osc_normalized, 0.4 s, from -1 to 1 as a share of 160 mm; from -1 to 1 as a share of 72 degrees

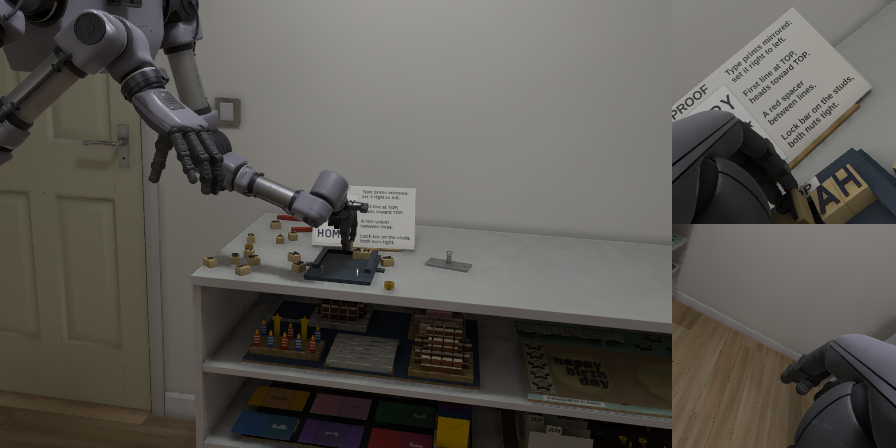R 430 -247 345, 0 0 -100, 100 0 0, 96, tips 15 -12 123, 26 105 124, 5 106 125, -16 106 122, -40 102 103. L 386 482 56, -3 22 -97, 19 -96 -22, 27, tips 15 -25 124, 22 -67 125, 5 -68 125, -12 -42 57, -28 -39 51. Base. Camera 1062 -1072 558, -40 88 -26, 90 42 4

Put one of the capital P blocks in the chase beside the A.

[0.000, 0.000, 0.000, 0.000, 0.000, 0.000, -1.00, 0.000, 0.000, 0.000, 0.000, 0.000, 0.000, 0.000, 0.000, 0.000, 0.000, 0.000, 0.000, 0.000, 0.000, 0.000, 0.000, 0.009, -0.032, 0.003, 0.003, 0.032, 0.75, 0.000, 0.000, 0.000, 0.000, 0.000, 0.000, 0.000, 0.000, 0.000, 0.000, 0.000, 0.000, 0.000, 0.000, 0.000, 0.000, 0.000, 0.000]
